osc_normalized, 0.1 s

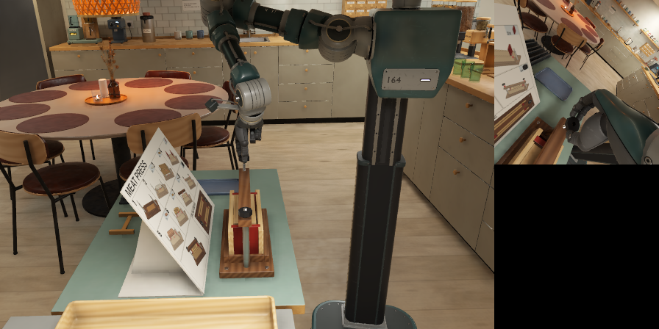R 148 -413 194, 0 0 -100, -96 -29 0, 23, tips 15 23 124, 24 61 125, 6 62 126, -10 43 56, -22 42 51. Base. Camera 1227 -212 622, -91 -16 -38, -17 99 -2

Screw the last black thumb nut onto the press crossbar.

[-0.003, -0.002, -0.007, 0.000, 0.000, 0.000, 0.82, 0.000, 0.000, 0.000, 0.000, 0.000, 0.000, 0.000, 0.000, 0.000, 0.000, 0.000, 0.000, 0.000, 0.000, 0.000, 0.000, 0.000, 0.000]
